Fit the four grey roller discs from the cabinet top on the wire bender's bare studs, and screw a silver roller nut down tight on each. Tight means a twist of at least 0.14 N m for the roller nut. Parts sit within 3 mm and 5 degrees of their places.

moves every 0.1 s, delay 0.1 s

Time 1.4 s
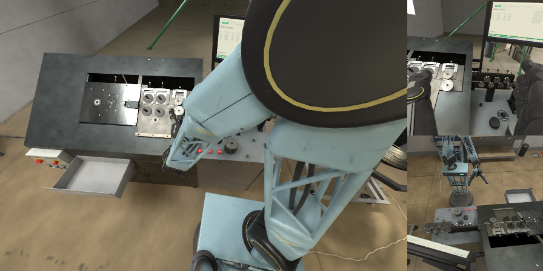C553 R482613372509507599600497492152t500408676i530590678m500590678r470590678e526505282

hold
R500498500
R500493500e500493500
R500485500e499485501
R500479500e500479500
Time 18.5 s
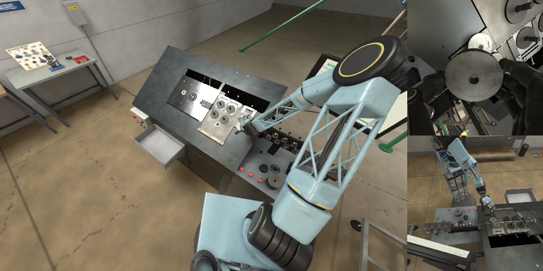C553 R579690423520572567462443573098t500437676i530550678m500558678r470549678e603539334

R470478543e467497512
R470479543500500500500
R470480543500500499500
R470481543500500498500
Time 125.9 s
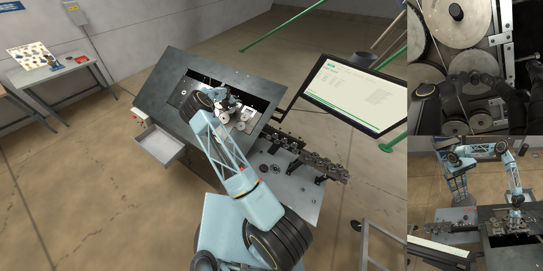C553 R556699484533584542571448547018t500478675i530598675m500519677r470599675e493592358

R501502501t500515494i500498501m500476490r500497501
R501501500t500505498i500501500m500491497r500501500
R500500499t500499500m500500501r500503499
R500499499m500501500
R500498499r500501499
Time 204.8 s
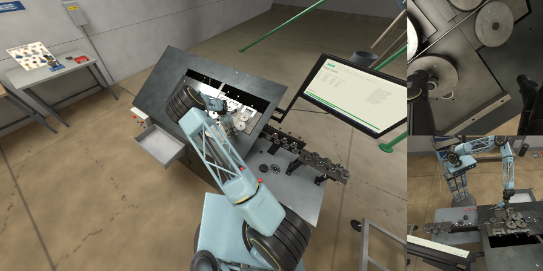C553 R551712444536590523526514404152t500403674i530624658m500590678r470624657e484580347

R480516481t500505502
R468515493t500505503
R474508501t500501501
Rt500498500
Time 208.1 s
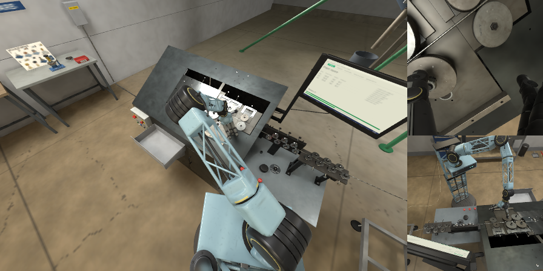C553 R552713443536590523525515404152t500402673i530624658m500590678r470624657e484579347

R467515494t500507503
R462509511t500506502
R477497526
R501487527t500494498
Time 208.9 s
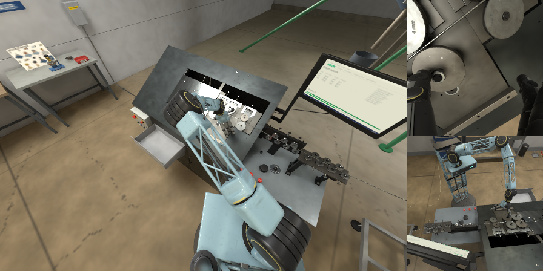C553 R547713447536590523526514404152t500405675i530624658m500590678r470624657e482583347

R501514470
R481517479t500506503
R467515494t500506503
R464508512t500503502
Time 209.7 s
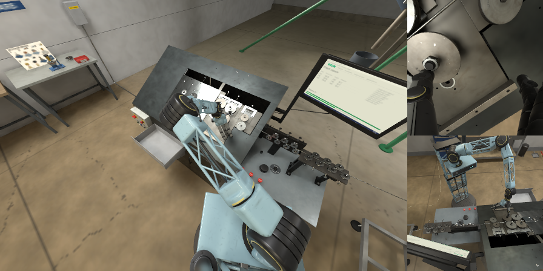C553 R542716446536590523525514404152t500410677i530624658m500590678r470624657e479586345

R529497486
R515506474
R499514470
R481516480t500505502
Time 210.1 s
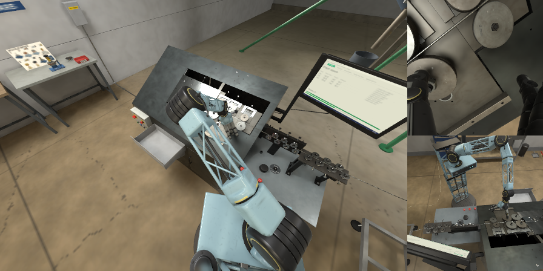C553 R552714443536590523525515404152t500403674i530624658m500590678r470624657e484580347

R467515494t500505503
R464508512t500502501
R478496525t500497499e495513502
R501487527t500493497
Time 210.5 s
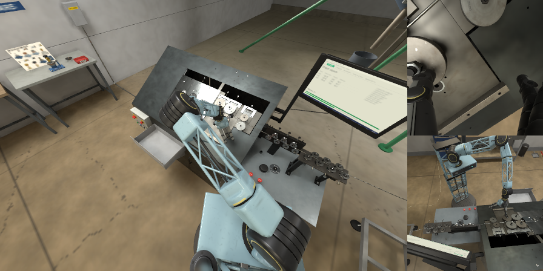C553 R543719440536590523524515404152t500414679i530624658m500590678r470624657e478584344

R520485520
R516491510t500497499
R507497503
R500500499
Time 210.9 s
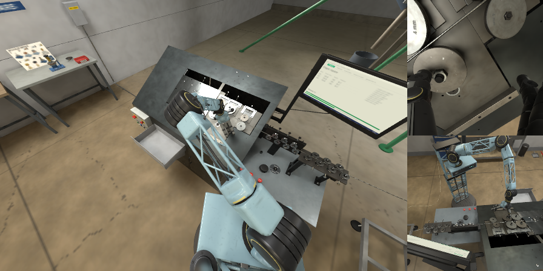C553 R546714449536590523526514404152t500407676i530624658m500590678r470624657e482585347

hold
hold
hold
hold
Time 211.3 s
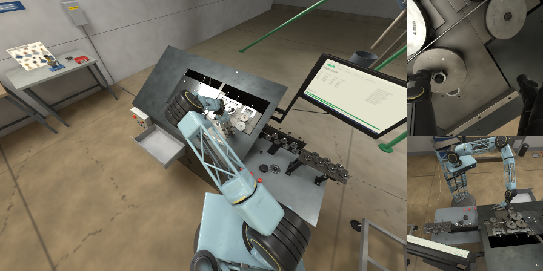C553 R546714449536591523526514404152t500407676i530624658m500590678r470624657e482585347

R501500500
hold
hold
hold
R513500491
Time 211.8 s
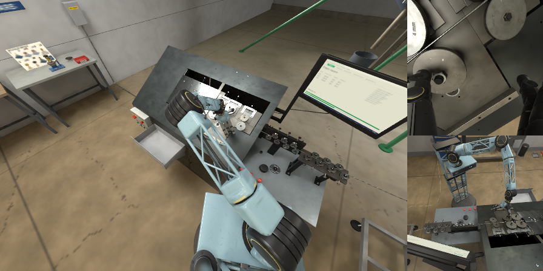C553 R546714449536591523526514404152t500407676i530624658m500590678r470624657e482585348

R524501482
R517506475t500502501
R500513472t500505502
R479515482
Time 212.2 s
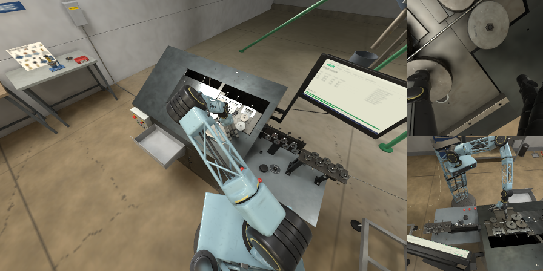C553 R552716441536591523525515404152t500405675i530624658m500590678r470624657e484580348

R468513496t500503501
R471504513t500499499
R483494526t500497499
R503487526t500497499
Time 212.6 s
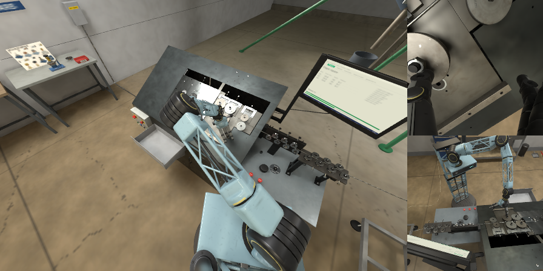C553 R543719442536590523525514404152t500412677i530624658m500590678r470624657e479584344

R520484520t500495498
R530488504t500496498
R530496487
R516506474t500502501
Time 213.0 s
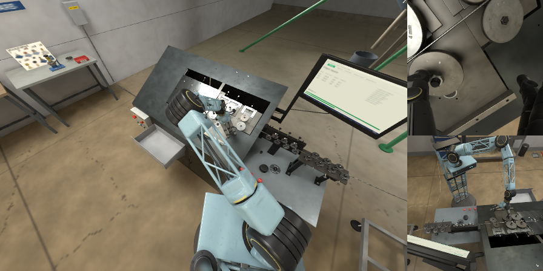C553 R550714447536590523526514404152t500404674i530624658m500590678r470624657e483584347

R498513471t500503502
R480515481t500504502
R468512496
R470504514
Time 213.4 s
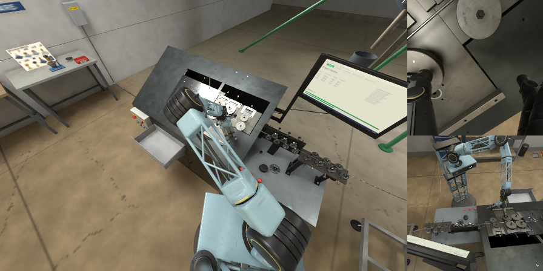C553 R548719438536591523524515404152t500410677i530624658m500590678r470624657e482581346

R482495526
R503487528t500495498
R518485521t500496498
R517488511t500497499
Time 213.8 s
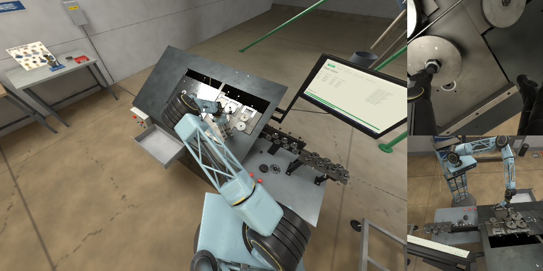C553 R544716447536590523526514404152t500407676i530624658m500590678r470624657e479586345

hold
Rt500501500
hold
R503500499
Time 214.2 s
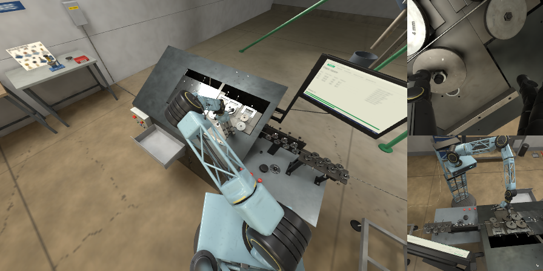C553 R546714449536591523526514404152t500407676i530624658m500590678r470624657e483585348

R514499491
R522500483
R515506475
R500513472t500504502
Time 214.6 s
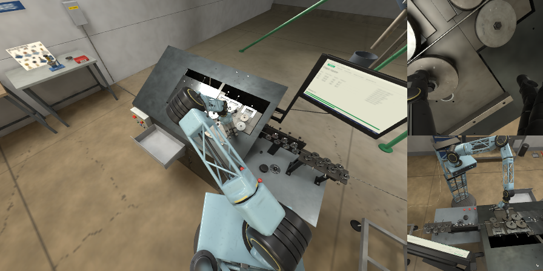C553 R552714445536590523525515404152t500404674i530624658m500590678r470624657e484582348

R479515481t500505503
R467512496
R469504514
R482494526t500497499
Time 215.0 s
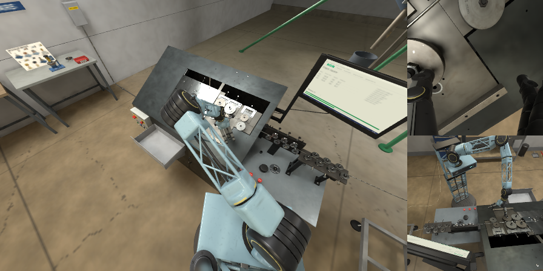C553 R544720439536590523524515404152t500411678i530624658m500590678r470624657e480582345

R503487526t500497498
R518484521t500495498
R517489512
hold
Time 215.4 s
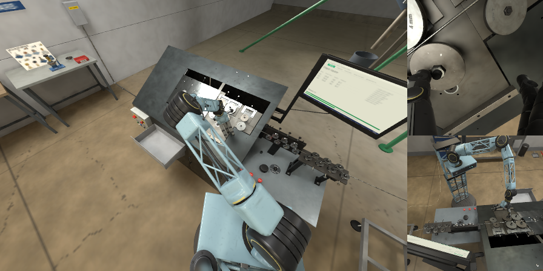C553 R546715449536590523526514404152t500406675i530624658m500590678r470624657e481586346

Rt500501500
hold
R503500498
R513499491
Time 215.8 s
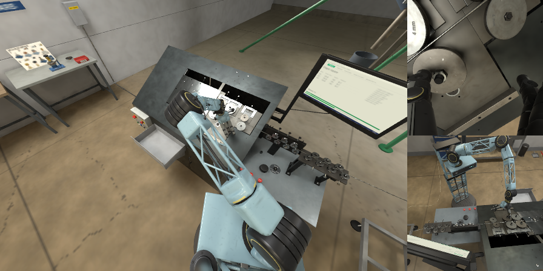C553 R546714449536590523526514404152t500407676i530624658m500590678r470624657e482585347

R521500483
R514506475t500502501
R500513472
R480515481t500505503
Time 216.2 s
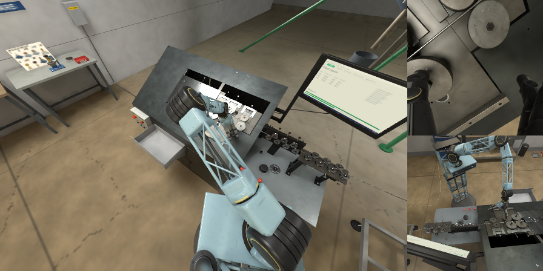C553 R552716441536590523525515404152t500404674i530624658m500590678r470624657e484581347

R468512496t500504502
R471503515
R484494527t500498499
R503487526t500497498
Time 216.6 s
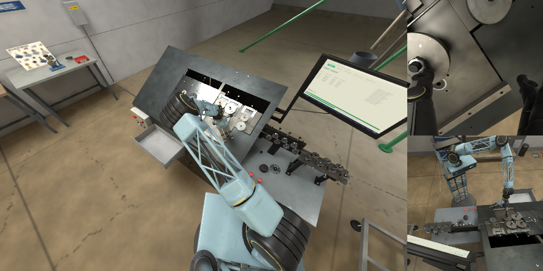C553 R543719442536590523525514404152t500412678i530624658m500590678r470624657e479584344

R517484521t500495498
R517488512t500495498
Rt500498499
Rt500500499
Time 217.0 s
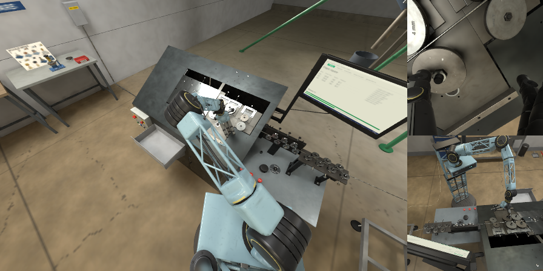C553 R546714449536591523526514404152t500406676i530624658m500590678r470624657e481586347

Rt500501500
hold
hold
R508499495
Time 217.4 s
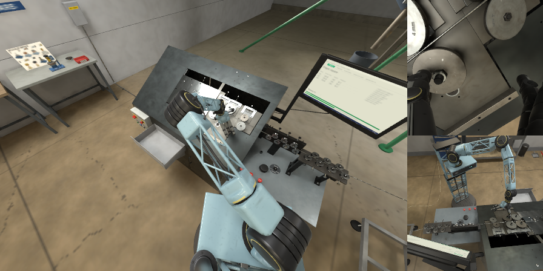C553 R546714449536591523526514404152t500407675i530624658m500590678r470624657e482585347

R515499489
R516501485
R511504482t500503502
R502508482t500505503
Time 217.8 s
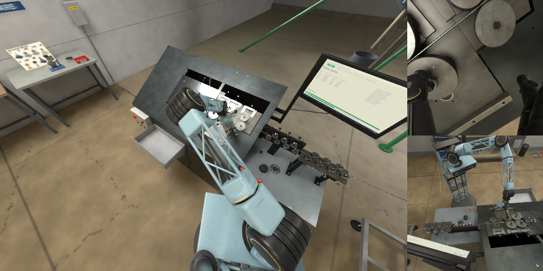C553 R551714445536590523525515404152t500403674i530624658m500590678r470624657e483582347

R495510482t500506503
R493508484t500507503
R494504488
R497501494t500501500
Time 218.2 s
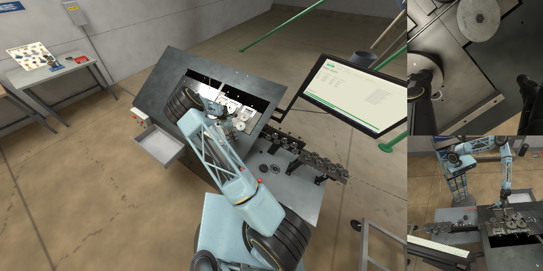C553 R551718438536590523525515404152t500409677i530624658m500590678r470624657e483580346

R500499498t500498499
Rt500497499
hold
R500499499t500501500m500498500
R499494495t500506500m500495500
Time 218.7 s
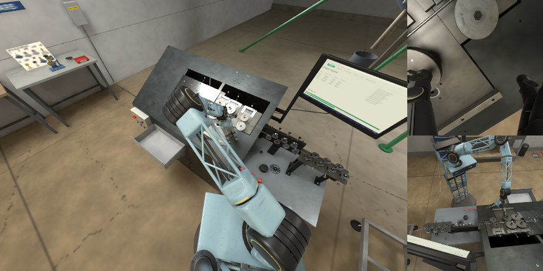C553 R551717437536590523525514404152t500407676i530624658m500590678r470624657e482579345

R497489492t500509500m500492500
R495485493t500510499m500490500
R493484497500499499500t500510499m500490500
R493489506497491496500t500509500m500490500
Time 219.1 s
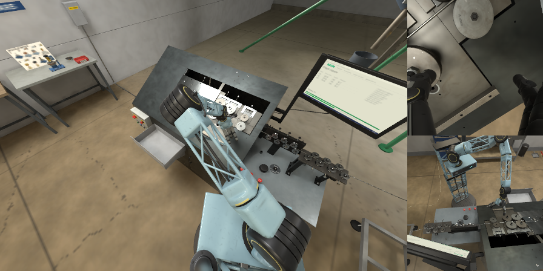C553 R549713434536590523526514404141t500417676i530624658m500581678r470624657e481576342

R493495514495483494500t500507500m500490500
R495497518494479493500t500506500m500489500
R495497519494478493500t500506500m500489500
R495497517495478492500t500507500m500489500
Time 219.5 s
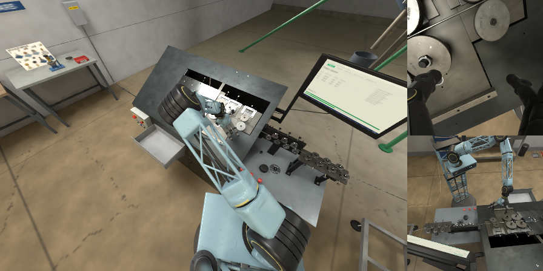C553 R546710439538589526546506412119t500426676i530624658m500568678r470624657e481575341

R494497518495479492500t500507500m500489500
R494497518495479493500t500508500m500489500
R495497518495478493500t500509500m500489500
R496496518495478493500t500509500m500489500
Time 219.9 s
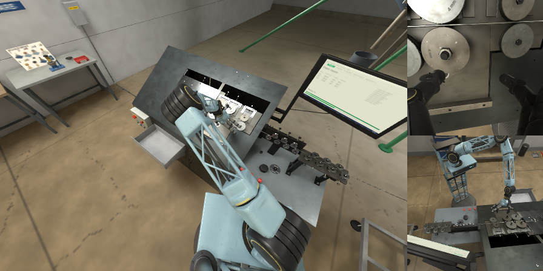C553 R544709447539587531573492432098t500434676i530624658m500554678r470624657e483575343

R494496518495479493500t500509500m500488500
R494497518494479493500t500509500m500488500
R495497518494479493500t500509500m500488500
R495497517495478493500t500509499m500488499
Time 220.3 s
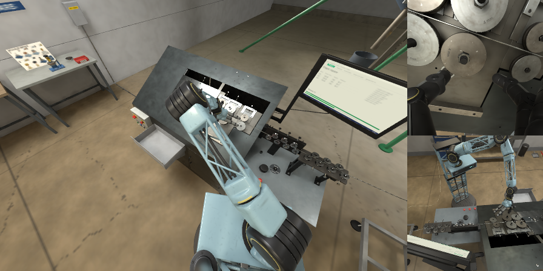C553 R541707455537586536589478460074t500443677i530624658m500541678r470624657e487574346

R496497517496480494500t500509499m500494499
R497500511497488496500t500510500m500495500
R501503505499496499500t500511500
R501505502t500512500
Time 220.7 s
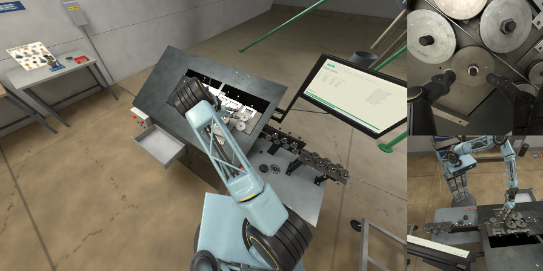C553 R539706462535585540594467487054t500454676i530624658m500531678r470624657e491574349

R503505502t500512500
R502504502t500504499i500499500m500492498r500499502
Rt500501500i500501499m500500499r500501500
Rt500502500m500501500
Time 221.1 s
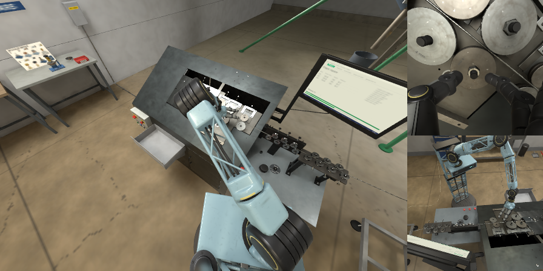C553 R540709463535585540594468488038t500466676i530623658m500527678r470625657e492575350

Rt500503500i500503497m500499500r500499501
R501500500501502501500t500501500i500503497m500502501r500499501
R502504502504510505500m500501500
R502508503506517508500t500502500i500505496m500502501e500510504
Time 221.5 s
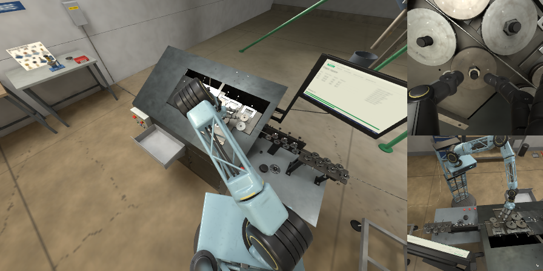C553 R540709463534585540594468486036t500467676i530621660m500526677r470624658e492575350

R503510504504512506500
R503508504502504502500i500503497m500501500
R503505502
R501504501500500500500
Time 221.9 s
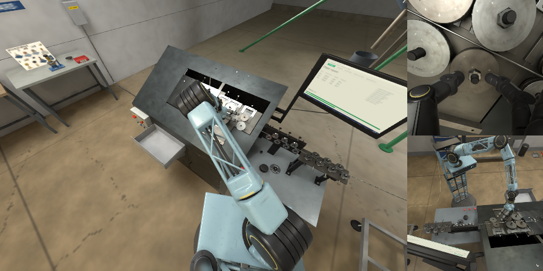C553 R541712465534585539592477469036t500469676i530625657m500528678r470624657e493579352

hold
hold
hold
R501501500t500503500m500497500
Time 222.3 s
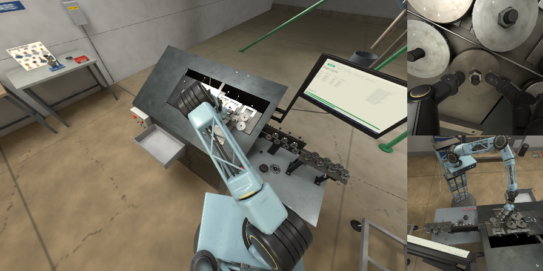C553 R541712465534585540592477469036t500470675i530625656m500528678r470624657e493579353

R500500499t500506500m500493500
Rt500509500m500490500
Rt500511500m500489500
Rt500502500i500499501m500496499
Rt500507497i500495505m500487494r500497502
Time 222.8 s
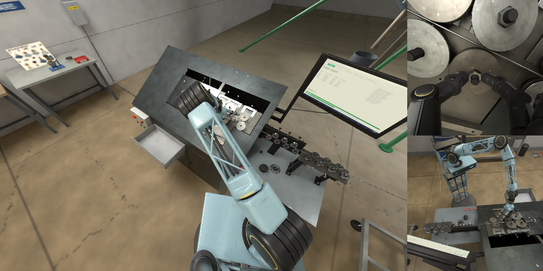C553 R541712465534585539592477469021t500477676i530625656m500521678r470624657e493579353

R501500500t500514493i500493506m500475488r500494505
Rt500519492i500493506m500470486r500493506
R501501501i500492506r500492506
R501502501501502501500t500519492i500492506m500471486r500492506
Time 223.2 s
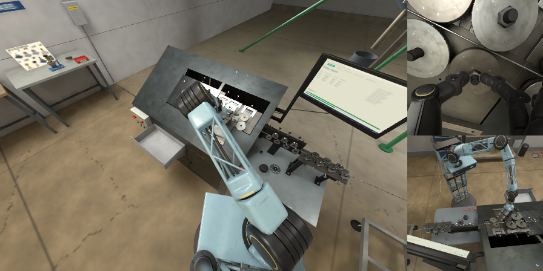C553 R541713465534585539592477469018t500478675i530619662m500519677r470619662e493579353

R501503502504511505500i500492506r500492506
R501503502507521509500i500492505r500492505
R501502501509526512500t500518493i500492505r500492505
R501502501510527512500i500493504
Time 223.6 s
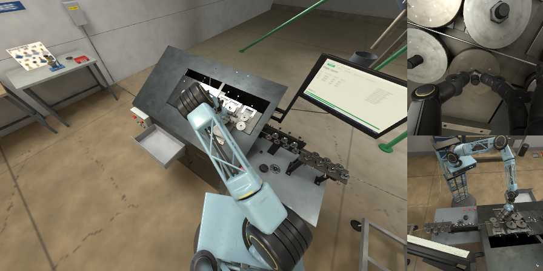C553 R541713465534586539588486454017t500479674i530610669m500519677r470610669e492581353

R501502501509524511500i500493504m500470486r500494503
R501502501507520509500
R501502501504513505500i500495502r500495502
R501502501502506502500r500495502
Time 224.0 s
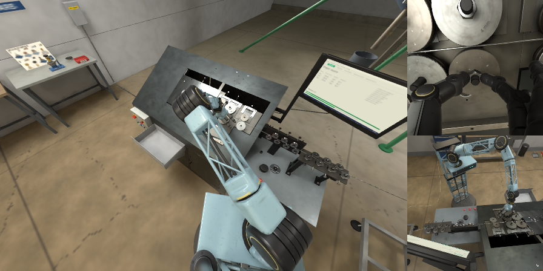C553 R541713465533587538568506427018t500479674i530601674m500519677r470601673e489583352

Ri500497501r500495502
Ri500496501r500496502
Rt500514495i500498501m500477490r500498501
R501500501t500505499i500501500m500492498r500501500
R500499500t500499500i500503499m500500501r500502499
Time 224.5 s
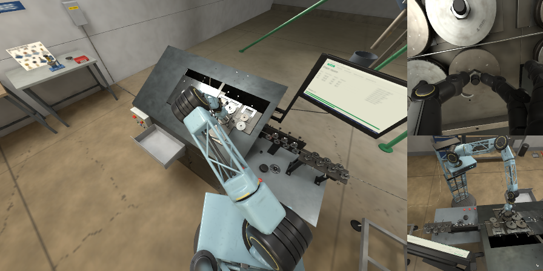C553 R541713465533587538564509424018t500479674i530595676m500520677r470595676e488584352

R500499499m500501500r500502499
R500498499t500499499
R500498499m500500499
R499496498500500500500t500498499m500502499
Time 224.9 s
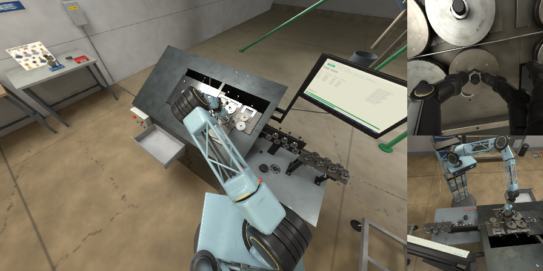C553 R541712465533587538564509423023t500476675i530598675m500522678r470597675e488583351

R497492496t500494501i500509495m500506500r500509495
R495487494t500493501i500516490r500517490
R494482491t500495501i500519488r500519488
R494481491i500517489r500517488
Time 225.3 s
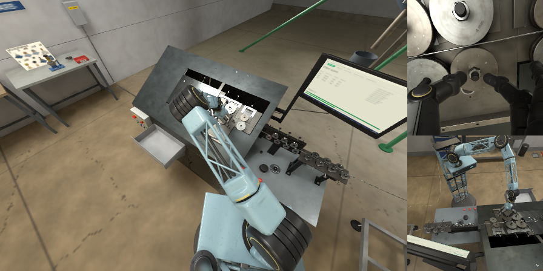C553 R540709463533587538564509424031t500472675i530606671m500526678r470605671e487581349

R496487494t500499501r500511492
Ri500506495m500501500r500507494
R500500501
Ri500503497r500501499
